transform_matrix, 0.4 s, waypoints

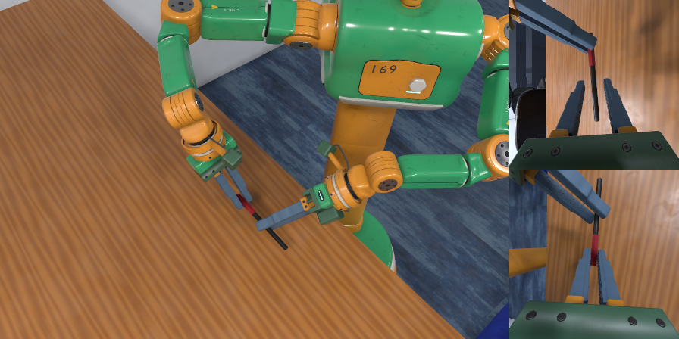R 321 -267 99, 7 41 -91, 67 -69 -26, 10. L 364 -212 89, 15 -79 -60, -54 45 -71, 30. Camera 887 -200 894, -63 -5 -78, -10 99 2
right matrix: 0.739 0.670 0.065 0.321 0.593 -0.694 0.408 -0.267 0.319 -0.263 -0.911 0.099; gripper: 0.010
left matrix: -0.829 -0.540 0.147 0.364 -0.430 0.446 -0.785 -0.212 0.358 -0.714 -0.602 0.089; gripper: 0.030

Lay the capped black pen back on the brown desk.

right matrix: 0.741 0.655 0.151 0.315 0.576 -0.735 0.358 -0.255 0.346 -0.178 -0.921 0.082; gripper: 0.000
left matrix: -0.829 -0.539 0.147 0.359 -0.429 0.446 -0.785 -0.163 0.358 -0.714 -0.601 0.124
